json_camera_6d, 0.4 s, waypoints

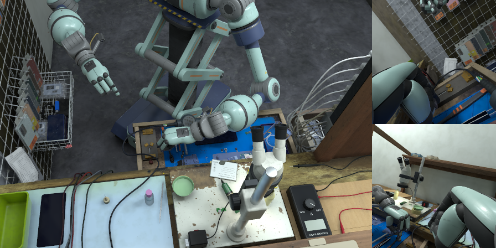R -227 -98 1137, 51 74 44, 28 34 -90, 0, tips 21 44 80, 17 46 124, 6 44 74, -10 40 66. L -80 81 1227, -46 55 69, 87 13 47, 0, tips 21 -44 80, 17 -47 124, 6 -44 74, -10 -40 66. Camera 1103, 6 -56 -83
{"right": {"position": [-0.227, -0.098, 1.137], "rotation": [0.813, -0.582, 0.030, 0.276, 0.340, -0.899], "gripper": 0.000, "thumb": [0.021, 0.044, 0.080], "index": [0.017, 0.046, 0.124], "middle": [0.006, 0.044, 0.074], "ring": [-0.010, 0.040, 0.066]}, "left": {"position": [-0.080, 0.081, 1.227], "rotation": [-0.176, -0.822, 0.541, 0.872, 0.125, 0.474], "gripper": 0.000, "thumb": [0.021, -0.044, 0.080], "index": [0.017, -0.047, 0.124], "middle": [0.006, -0.044, 0.074], "ring": [-0.010, -0.040, 0.066]}}

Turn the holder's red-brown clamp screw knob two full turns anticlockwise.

{"right": {"position": [-0.167, 0.036, 1.165], "rotation": [0.790, -0.572, 0.220, 0.478, 0.349, -0.806], "gripper": 0.000, "thumb": [0.021, 0.044, 0.081], "index": [0.017, 0.048, 0.124], "middle": [0.006, 0.044, 0.074], "ring": [-0.010, 0.040, 0.066]}, "left": {"position": [-0.079, 0.081, 1.228], "rotation": [-0.176, -0.823, 0.540, 0.872, 0.125, 0.474], "gripper": 0.000, "thumb": [0.021, -0.044, 0.081], "index": [0.017, -0.048, 0.125], "middle": [0.006, -0.043, 0.075], "ring": [-0.010, -0.040, 0.066]}}
